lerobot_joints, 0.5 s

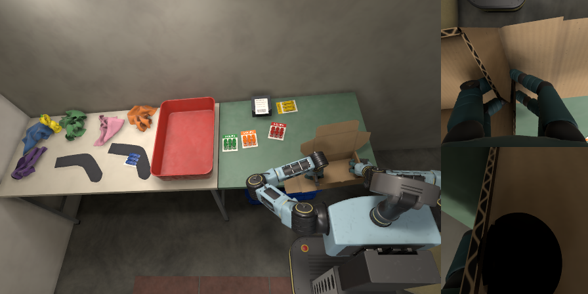R joints 54 49 -90 130 11 -77 -7, 458 -110 33, 68 7 -73, -11 99 -1, 10, tips 19 -17 130, 19 10 129, -19 8 130, -19 -15 130. L joints 54 42 -75 120 55 -91 -18, 411 117 19, 13 0 -99, 2 100 0, 0, tips 21 -1 127, 19 -15 128, -19 -7 125, -19 7 125. Torso joints 667. Base. Camera -194 391 1390, 50 14 -85, 2 -99 -15
{"right_j1.pos": 53.8, "right_j2.pos": 48.7, "right_j3.pos": -89.7, "right_j4.pos": 130.0, "right_j5.pos": 10.5, "right_j6.pos": -77.2, "right_j7.pos": -6.8, "right_grip.pos": 9, "right_thumb_x.pos": 18.5, "right_thumb_y.pos": -16.6, "right_thumb_z.pos": 129.8, "right_index_x.pos": 18.6, "right_index_y.pos": 9.7, "right_index_z.pos": 128.9, "right_middle_x.pos": -18.6, "right_middle_y.pos": 7.6, "right_middle_z.pos": 130.2, "right_ring_x.pos": -18.6, "right_ring_y.pos": -15.4, "right_ring_z.pos": 129.9, "left_j1.pos": 54.4, "left_j2.pos": 42.3, "left_j3.pos": -75.1, "left_j4.pos": 119.6, "left_j5.pos": 54.9, "left_j6.pos": -91.3, "left_j7.pos": -18.4, "left_grip.pos": 0, "left_thumb_x.pos": 20.6, "left_thumb_y.pos": -1.3, "left_thumb_z.pos": 127.4, "left_index_x.pos": 18.6, "left_index_y.pos": -15.1, "left_index_z.pos": 128.0, "left_middle_x.pos": -18.6, "left_middle_y.pos": -7.1, "left_middle_z.pos": 125.4, "left_ring_x.pos": -18.6, "left_ring_y.pos": 6.9, "left_ring_z.pos": 124.6, "t1.pos": 667.2, "forward.pos": 0.0, "left.pos": 0.0, "turn_left.pos": 0.0}

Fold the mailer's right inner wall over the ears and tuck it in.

{"right_j1.pos": 51.8, "right_j2.pos": 49.0, "right_j3.pos": -91.4, "right_j4.pos": 129.1, "right_j5.pos": 4.3, "right_j6.pos": -75.4, "right_j7.pos": -4.3, "right_grip.pos": 38, "right_thumb_x.pos": 18.5, "right_thumb_y.pos": -31.4, "right_thumb_z.pos": 131.6, "right_index_x.pos": 18.6, "right_index_y.pos": 30.5, "right_index_z.pos": 131.5, "right_middle_x.pos": -18.6, "right_middle_y.pos": 30.8, "right_middle_z.pos": 131.1, "right_ring_x.pos": -18.6, "right_ring_y.pos": -31.0, "right_ring_z.pos": 130.9, "left_j1.pos": 54.5, "left_j2.pos": 42.1, "left_j3.pos": -75.1, "left_j4.pos": 119.3, "left_j5.pos": 55.1, "left_j6.pos": -91.4, "left_j7.pos": -18.5, "left_grip.pos": 0, "left_thumb_x.pos": 20.5, "left_thumb_y.pos": -8.9, "left_thumb_z.pos": 123.2, "left_index_x.pos": 18.6, "left_index_y.pos": 0.8, "left_index_z.pos": 120.8, "left_middle_x.pos": -18.6, "left_middle_y.pos": 4.2, "left_middle_z.pos": 119.1, "left_ring_x.pos": -18.6, "left_ring_y.pos": -4.8, "left_ring_z.pos": 118.1, "t1.pos": 666.3, "forward.pos": -0.1, "left.pos": -0.1, "turn_left.pos": 0.0}
